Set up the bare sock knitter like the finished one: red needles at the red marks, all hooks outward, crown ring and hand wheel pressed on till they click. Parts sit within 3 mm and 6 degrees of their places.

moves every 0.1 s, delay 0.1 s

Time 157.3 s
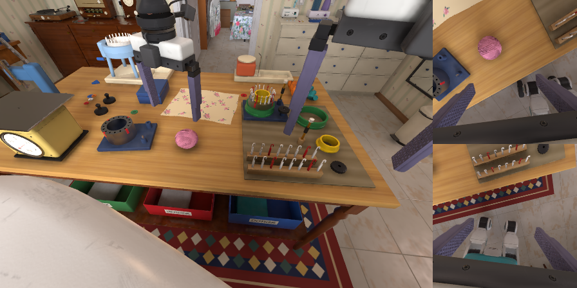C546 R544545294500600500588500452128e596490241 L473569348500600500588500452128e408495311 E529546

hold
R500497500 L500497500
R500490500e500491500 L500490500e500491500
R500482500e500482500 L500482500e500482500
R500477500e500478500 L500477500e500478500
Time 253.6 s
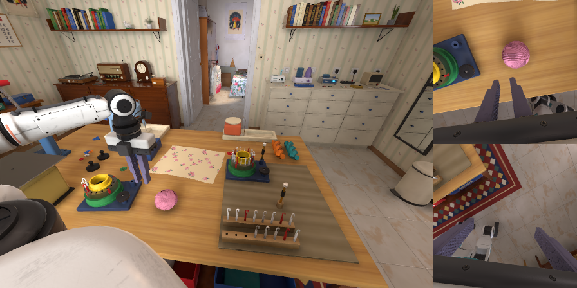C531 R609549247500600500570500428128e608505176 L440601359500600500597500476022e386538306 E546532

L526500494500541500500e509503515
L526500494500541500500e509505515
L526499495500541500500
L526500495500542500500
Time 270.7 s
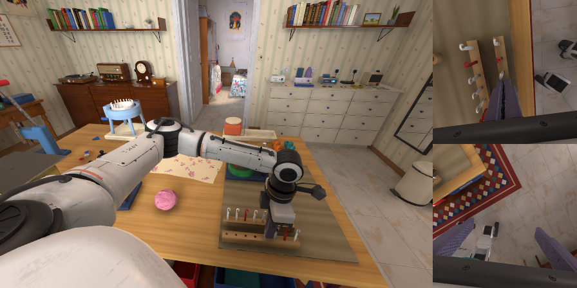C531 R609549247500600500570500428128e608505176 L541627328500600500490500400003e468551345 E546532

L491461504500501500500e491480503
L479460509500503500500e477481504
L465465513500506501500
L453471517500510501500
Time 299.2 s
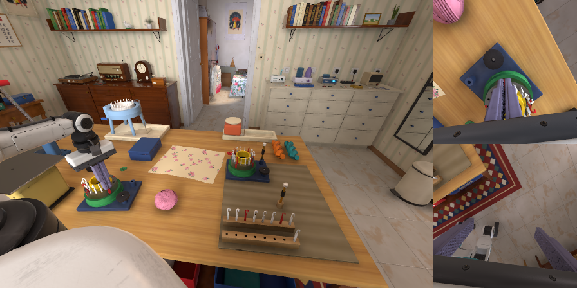C531 R609549247500600500570500428128e608505176 L396620370500600500446500416003e382543297 E546532

L500503500
hold
hold
hold
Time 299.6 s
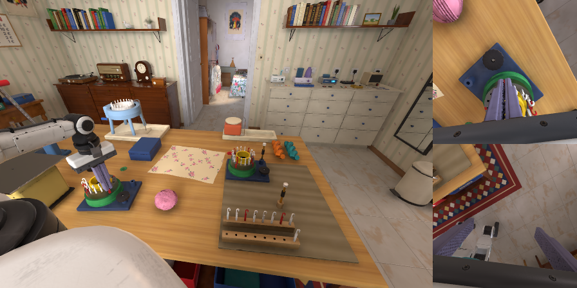C531 R609549247500600500570500428128e608505176 L396622370500600500446500416003e383543297 E546532

hold
hold
L500500500500500500510
L500500500500500500505
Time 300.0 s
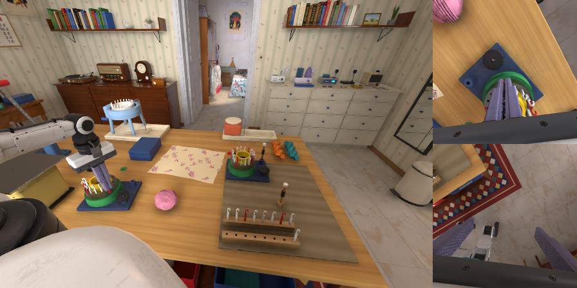C531 R609549247500600500570500428128e608505176 L396622370500600500446500416003e383543297 E546532

L500497500
L500490500
L500482500e499501497
L500475500e499500498
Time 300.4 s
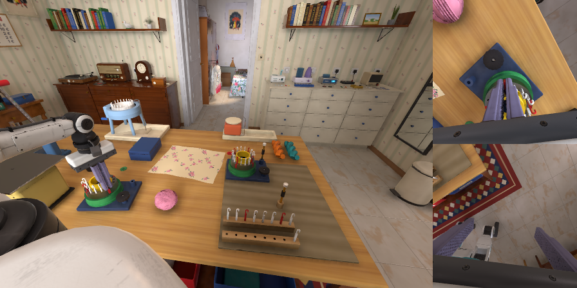C531 R609549247500600500570500428128e608505176 L397620370500600500446500416006e382543297 E546532

L505473499e500500500
L516476496e500497501
L530480492500499500516e500496501
L545485488500498500500e502499505
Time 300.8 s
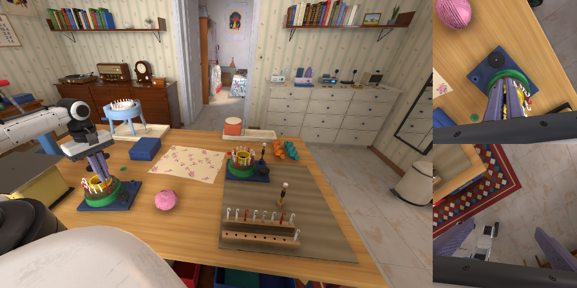C531 R609549248500600500570500428128e608505176 L400609369500600500446500416006e382543296 E546532

L556488486500497500500e503501508
L561492484499496500500e505500513
L562495483499495499500e509499520
L563496484499494499500e511498524
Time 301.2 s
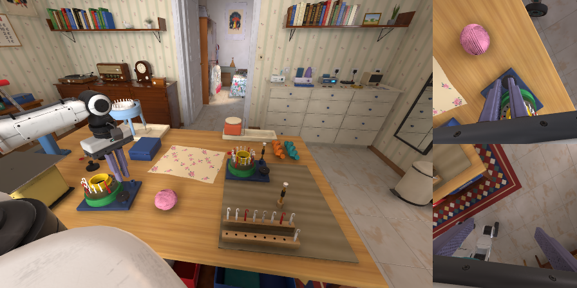C531 R609549247500600500570500428128e608505176 L422603363499600500450500413022e383542300 E546532

L563496484500494499500e515499528
L563497483500494499500
L563498483499494499500
L563500483499494499500
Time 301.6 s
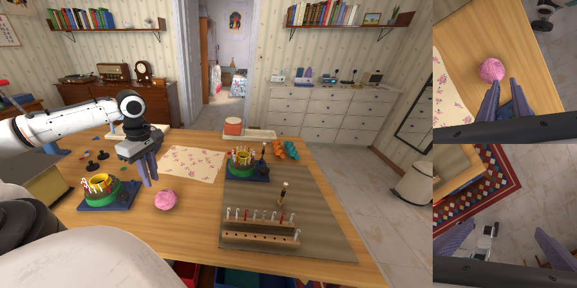C531 R609549247500600500570500428128e608505176 L450601356499600501458500409022e390541312 E546532

L563500484500494499500
L563499484500493499500
L562500483500493499500
Re500499500 L562501484500494499500e551496534
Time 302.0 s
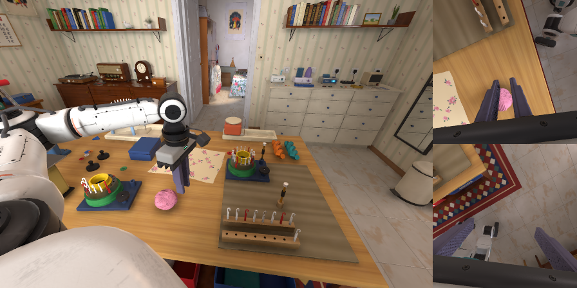C531 R609549247500600500570500428128e608505176 L478601349500600500467500406022e406540329 E546532

L563501484500494499500
L563501484500494499500
L563503483499494499500
L563503483499494499500
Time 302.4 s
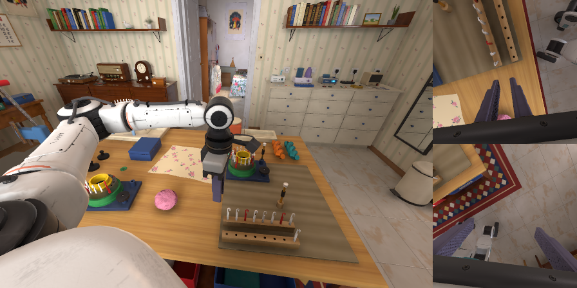C531 R609549248500600500570500428128e608505176 L505602342500600500475500403022e431539343 E546532

L562505483500494499500e564498507
L562507483500494499500e562499502
L562508484500495499500e563501495
L562512484501496499500
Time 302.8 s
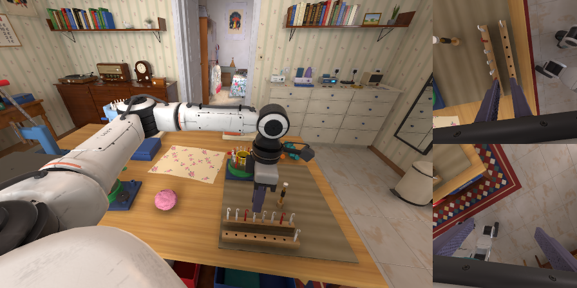C531 R609549248500600500570500428128e608505176 L533604334499600499485499401022e459540346 E546532

L557516486501497499500
L549520488500498499500
L535523491
L520521496
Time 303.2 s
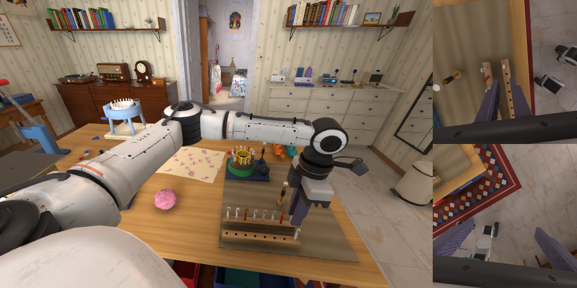C531 R609548247500600500570500428128e607505176 L558610327499600500490499401022e484542341 E546532

L508516500
hold
hold
hold
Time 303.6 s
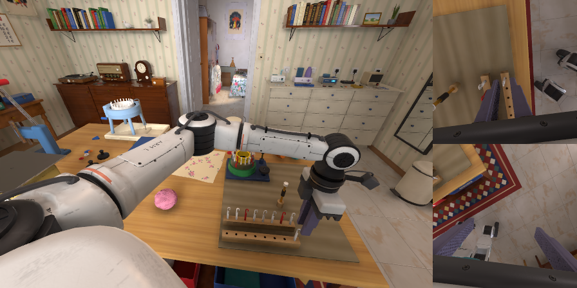C531 R609548247500600500570500428128e607505176 L563617326500600500490500401022e490545338 E546532

L500500500
hold
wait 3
L500512499
L500523499
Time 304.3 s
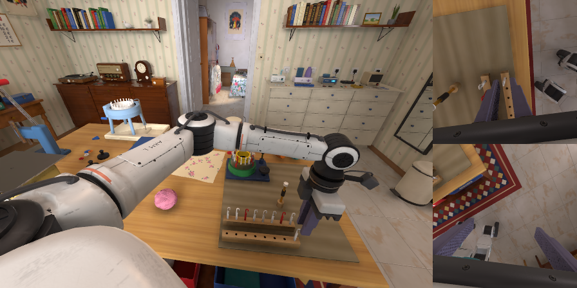C531 R609548247500600500570500428128e607505176 L563616326500600500490500401022e489545338 E546532

L500526499e502509498
L500523500
L500513500
hold
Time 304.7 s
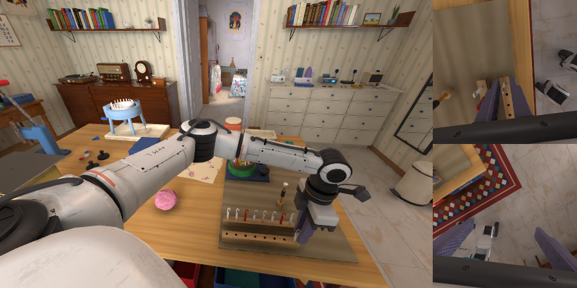C531 R609549248500600500570500428128e608505176 L563627326500600500490500401022e490550338 E546532

hold
L500500500500500500478
hold
L500500500
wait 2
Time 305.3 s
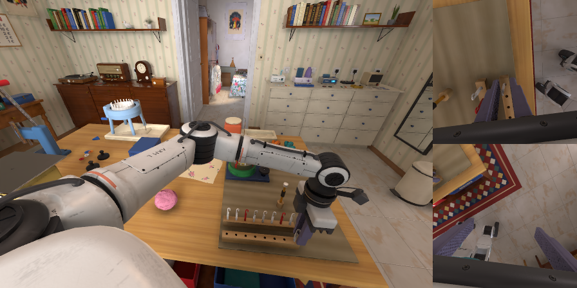C531 R609549247500600500570500428128e608505176 L563628326500600500490500401013e490551337 E546532

hold
hold
hold
L500490500
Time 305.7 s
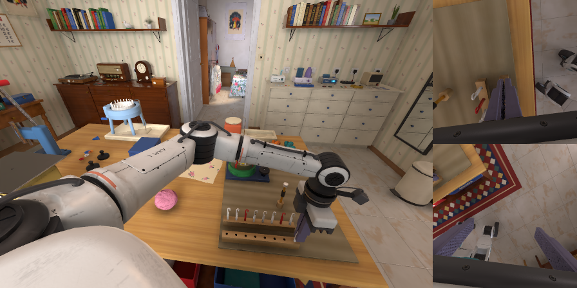C531 R609549247500600500570500428128e608505176 L563628326500600500490500401003e490551338 E546532

L500478501
L497468501
L491462502
L478462507
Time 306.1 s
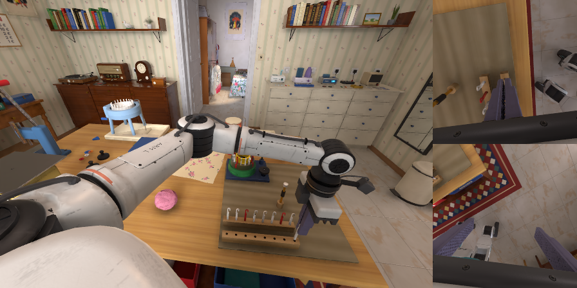C531 R609549247500600500570500428128e607505176 L562618326500600500490500401003e489547338 E546532

L464465511e466481515
L452471515e453485515
L444477517e445490513
L439482518500501501500e440494509
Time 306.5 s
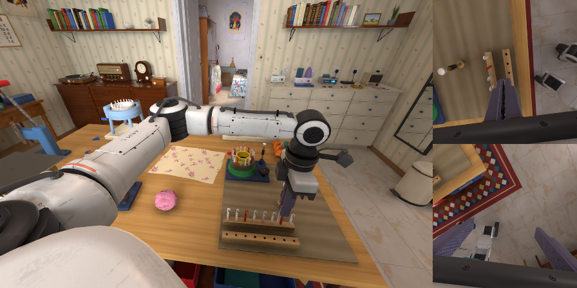C531 R609549248500600500570500428128e608505176 L545604331501600500490500401003e474540344 E546532

L438485518e438495504
L438489518499501501500e439496498
L437491519
L437493519500501501500
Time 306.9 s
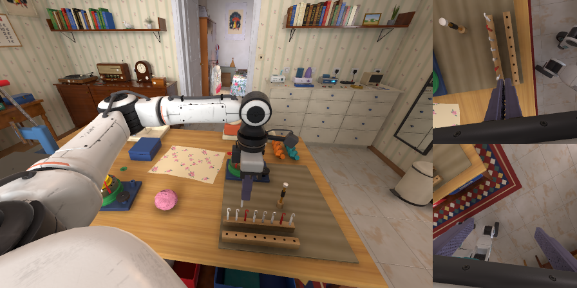C531 R609549247500600500570500428128e608505176 L518597339501600500488500401003e447537346 E546532

L437493519500501501500
L436495519500501502500
L437496519500501501500
L437497519500501501500
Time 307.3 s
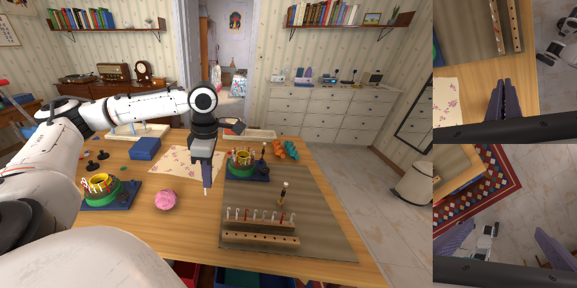C531 R609549247500600500570500428128e607505176 L491594348501600500487500401003e420538338 E546532

L437497519500501501500
L437498519500501501500
L437499519
L437499519500501501500
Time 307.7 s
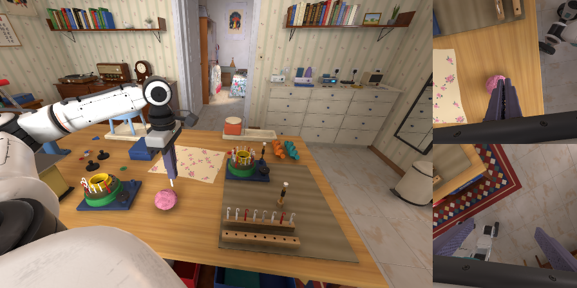C531 R609549247500600500570500428128e607505176 L463593356501600500485500401003e399540323 E546532

Re501500500 L437499519e478505470
L438500519e482507473
L438501519501501501500
L437502519
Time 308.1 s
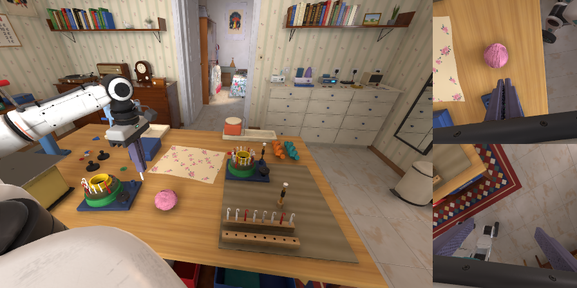C531 R609549247500600500570500428128e608505176 L435593364501600500484500401003e389543309 E546532

L438504519500501501500
L440510519e496501492
L444517518501501501500e497504493
L458526514
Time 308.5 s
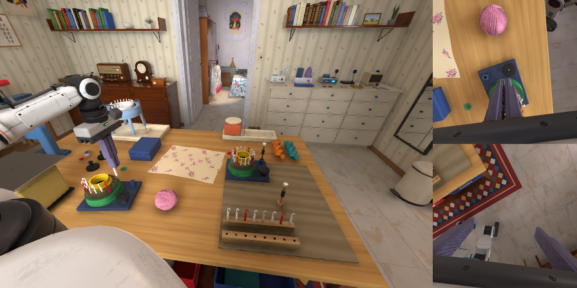C531 R609549247500600500570500428128e608505176 L408596372501600499483499401003e385543303 E546532

L474532509
L489529505
L498522502
L501512501
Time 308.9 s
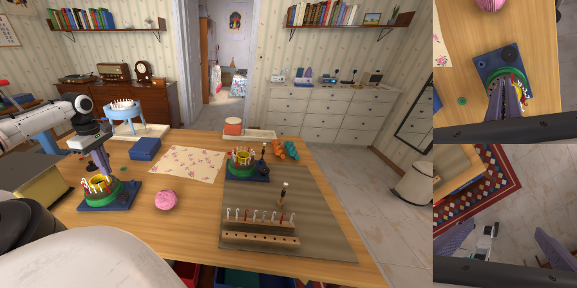C531 R609549247500600500570500428128e608505176 L398609375500600500483500402003e384544301 E546532

hold
hold
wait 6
L500501500
L500503500
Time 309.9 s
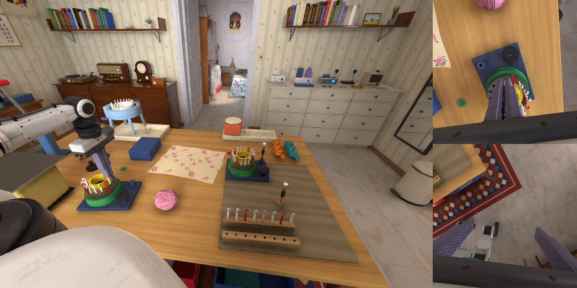C531 R609549247500600500570500428128e608505176 L398610375500600500483500402003e384544301 E546532

L500505500
L500506500
L500505500
L500505500
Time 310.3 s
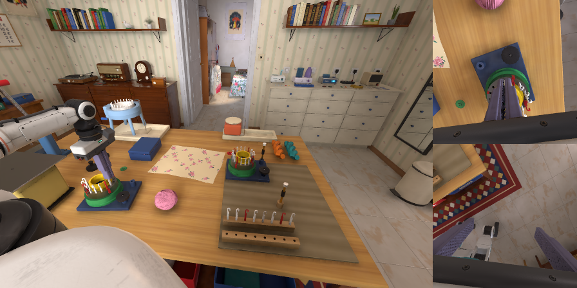C531 R609549247500600500570500428128e608505176 L398613375500600500483500402003e384544301 E546532

L500506500
L500506500
L500505500
L500505500
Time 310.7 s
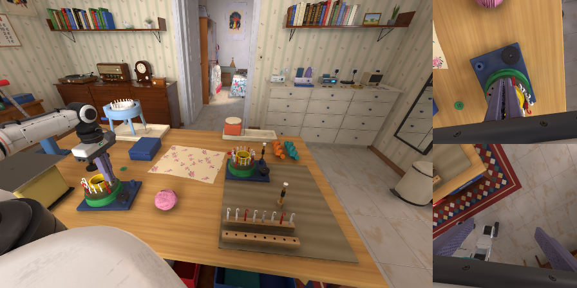C531 R609549247500600500570500428128e608505176 L398615375500600500483500402003e384544301 E546532

L500506500
L500506500
L500506500
L500505500
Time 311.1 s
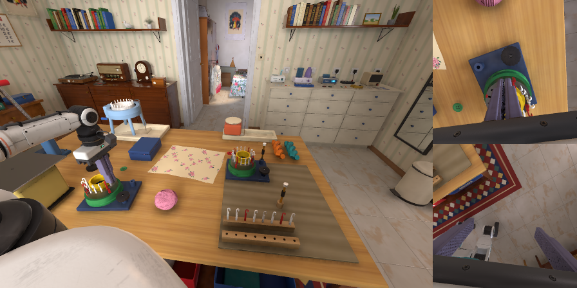C531 R609549247500600500570500428128e608505176 L398618375500600500483500402003e384544302 E546532

L500505500
L500506500
L500506500
L500505500
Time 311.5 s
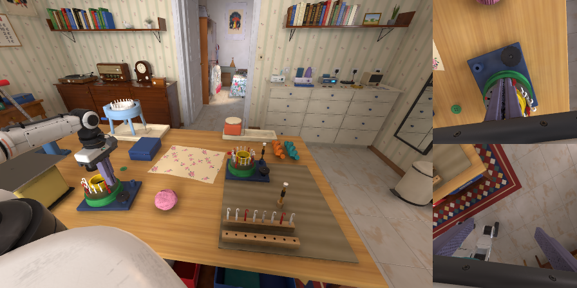C531 R609549247500600500570500428128e608505176 L398620375500600500483500402003e385544302 E546532

L500505500
hold
hold
L500500500500500500510
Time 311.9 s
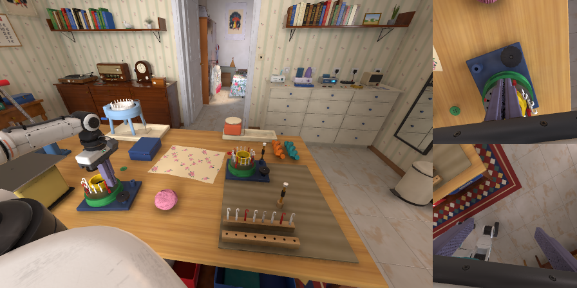C531 R609549247500600500570500428128e608505176 L398622375500600500483500402003e385544302 E546532

L500500500500500500505
hold
L500496500
L500489500
L500480500e500503500
L500473500
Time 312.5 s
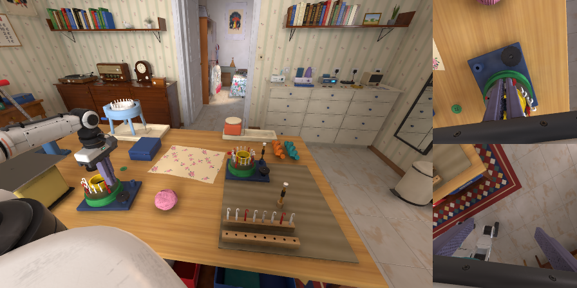C531 R609549247500600500570500428128e608505176 L398620375500600500483500402006e385544302 E546532

L508472498
L519474495500500500516
L535478491
L550484487499499500500
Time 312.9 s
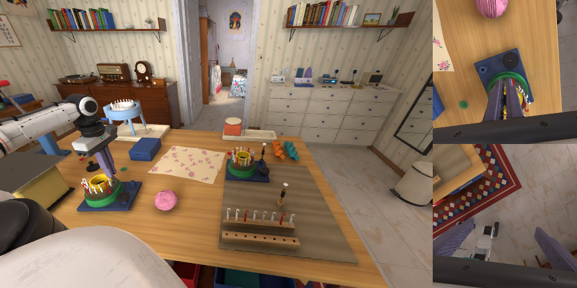C531 R609550247500600500570500428128e608506176 L404607374500600501483501401006e384545301 E546532

L560489484
L563493483500499500500e507501514
L564496483500498499500e511501520
L565497483499498499500e514500524
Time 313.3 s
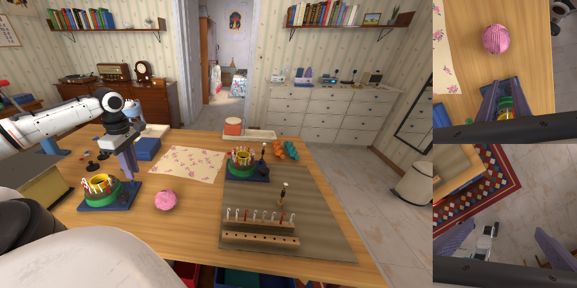C531 R609549247500600500570500428128e608505176 L430602367499600501484501401022e386543305 E546532

L565498483
L565499483499499499500
L565501483500498499500
L564502483
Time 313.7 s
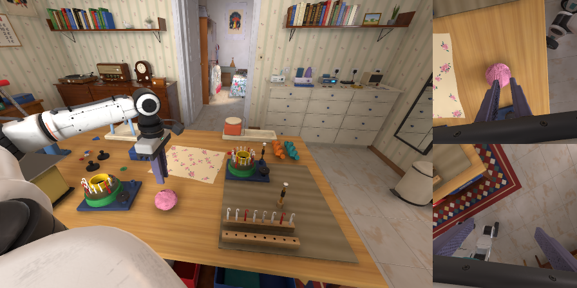C531 R609549247500600500570500428128e608505176 L459601359500600500487500401022e394542317 E546532

L564504483499499499500
L564505484499498499500
L564509484
L563513483500499499500e552497528
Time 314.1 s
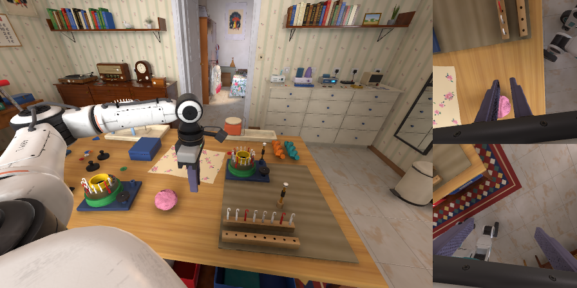C531 R609549247500600500570500428128e608505176 L487603352499600500489500401022e411540333 E546532

L556518485500499499500e550498521
L547524488
L532525492
L516523496
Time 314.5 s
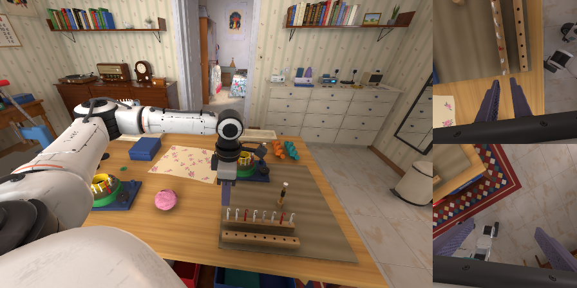C531 R609549247500600500570500428128e608505176 L510612346499600500490500401022e433540344 E546532

L505515499
L501506500
hold
hold
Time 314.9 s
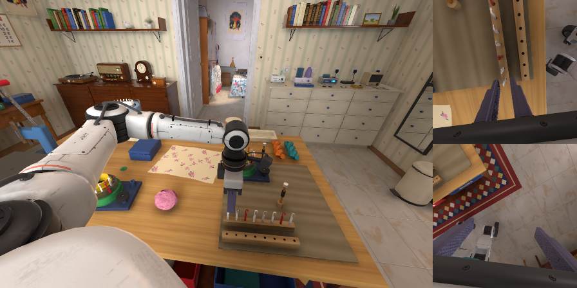C531 R609549247500600500570500428128e608505176 L513617345500600500490500401022e438542345 E546532

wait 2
L500511500
L500523500
L500526500
L500522500
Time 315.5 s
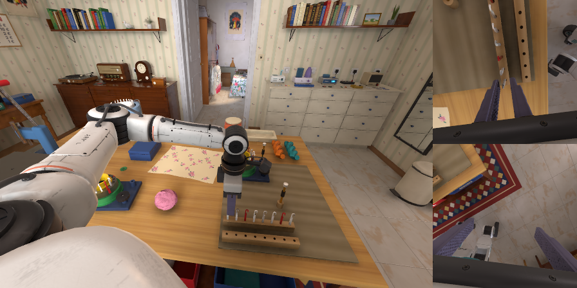C531 R609549247500600500570500428128e608505176 L512622345500600500490500401022e438544345 E546532

L501513500
hold
L500500500
L500500500500500500478
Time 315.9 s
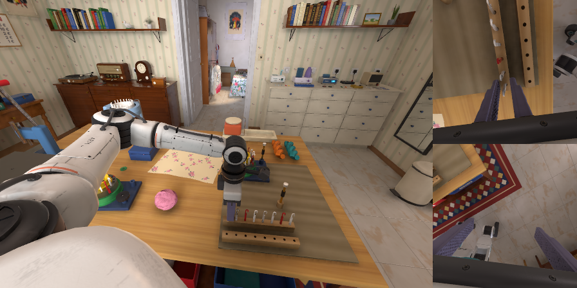C531 R609549247500600500570500428128e608505176 L513628345500600500490500401022e439546345 E546532

L500500500
hold
hold
hold
hold
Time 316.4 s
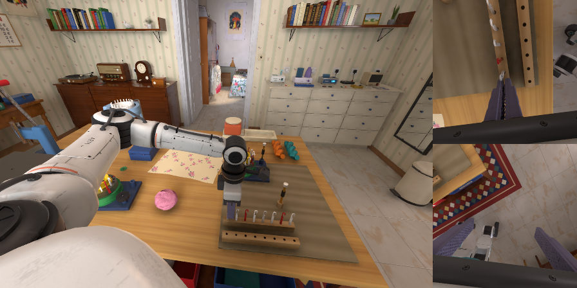C531 R609549247500600500570500428128e608505176 L513629345500600500490500401003e439546345 E546532

L500490500
L499479500
L498468501
L493461502e491485499
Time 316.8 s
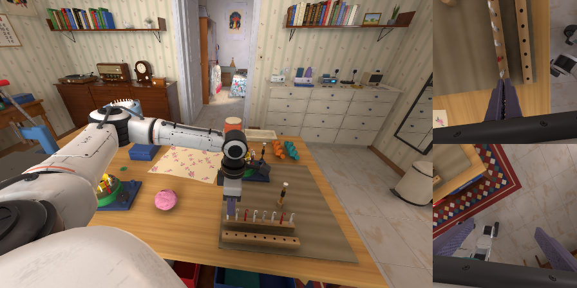C531 R609549247500600500570500428128e608505176 L512622345500600500490500401003e438545345 E546532

L481458506500499500500e480483494
L469461510500498500500
L457467514500496501500
L448474516499495501500
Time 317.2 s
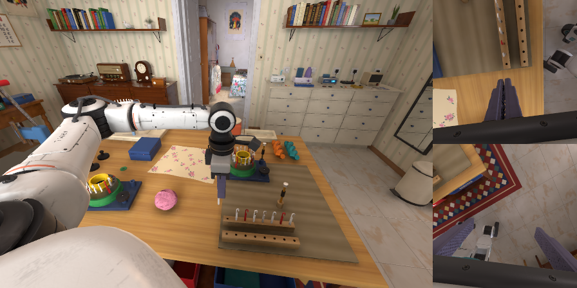C531 R609549247500600500570500428128e608505176 L502605349501600501492501400003e429539342 E546532

L444480517499495501500
L442485518500495501500
L442488518500495501500
L441491519500495501500
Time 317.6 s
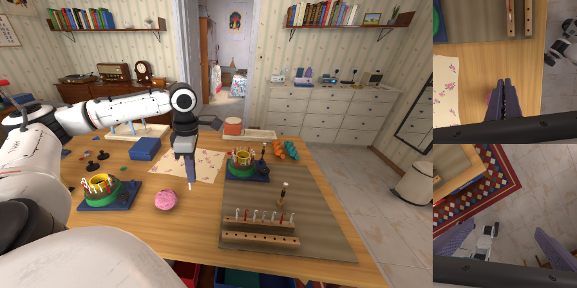C531 R609549247500600500570500428128e608505176 L477596356501600500500500400003e410539332 E546532

L440494519500495501500
L440495519501495501500
L441496519501495501500e480507474
L441497519500495501500e483508478
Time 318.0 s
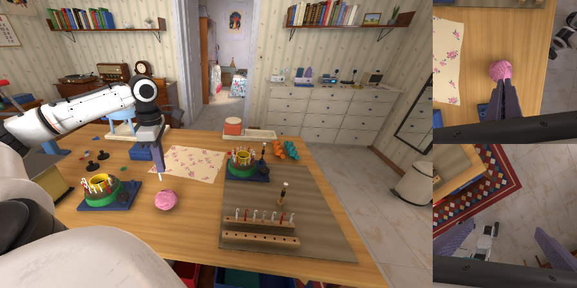C531 R609549247500600500570500428128e608505176 L451593364501600500507500400003e396541319 E546532

L441499519500495501500
L440500519500494501500
L440501519501494501500
L441503519501495501500
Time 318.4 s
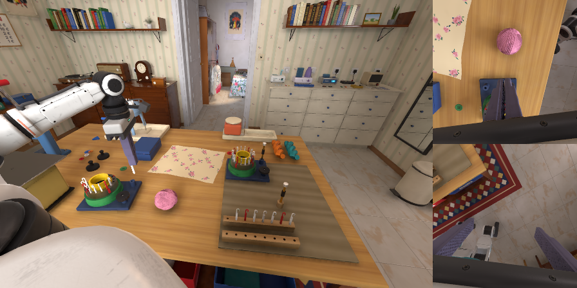C531 R609549247500600500570500428128e608505176 L425593372501600499516499401003e389543310 E546532

L444509518501496501500e497503494
L449518517501497501500
L464528512
L480534507500499501500
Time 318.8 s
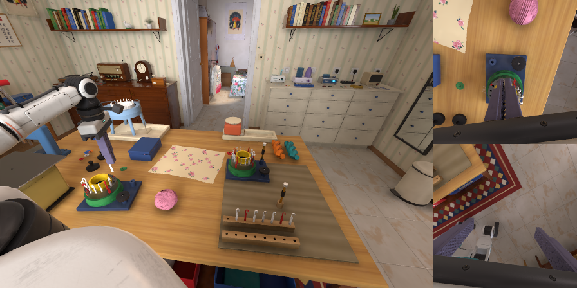C531 R609549247500600500570500428128e608505176 L401599379501600500521499402003e387544307 E546532

L493530504
L499521502
L501511501
hold
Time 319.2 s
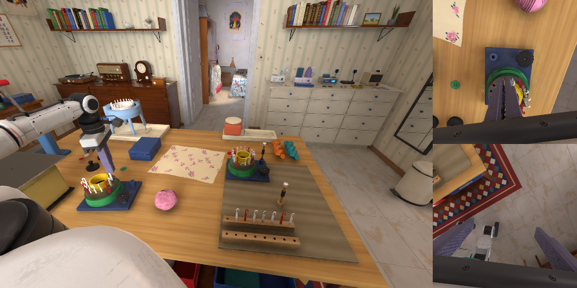C531 R609549247500600500570500428128e608505176 L398610381500600499522499402003e387544307 E546532

hold
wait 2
L500501499
L500503499
L500505500
